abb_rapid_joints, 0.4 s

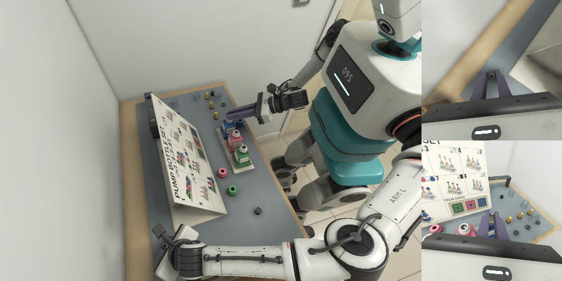R joints 18 10 -58 131 -39 -108 54, 447 -103 149, 84 -22 -50, -26 -97 0, 13. L joints 84 39 -110 46 121 -44 -35, 696 353 38, 43 -25 -87, -50 -86 0, 24. Torso joints 366. Base. Camera 541 467 754, -1 -59 -81, -100 3 -1
T_ROB_R: MoveAbsJ [18.1,9.9,-58.2,131.1,-38.5,-107.7,54.4], vmax, fine, tool0;
T_ROB_R: g_MoveTo 13.2;
T_ROB_L: MoveAbsJ [84.3,39.4,-109.7,46.0,121.4,-44.0,-35.2], vmax, fine, tool0;
T_ROB_L: g_MoveTo 23.9;
Set_torso [366.3];
Set_base [0.0,0.0,0.0];

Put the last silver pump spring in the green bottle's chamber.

T_ROB_R: MoveAbsJ [18.1,9.4,-57.8,131.4,-38.7,-107.9,53.7], vmax, fine, tool0;
T_ROB_R: g_MoveTo 26.2;
T_ROB_L: MoveAbsJ [84.7,39.6,-109.8,46.4,121.3,-44.3,-34.9], vmax, fine, tool0;
T_ROB_L: g_MoveTo 9.1;
Set_base [0.0,-0.1,0.0];
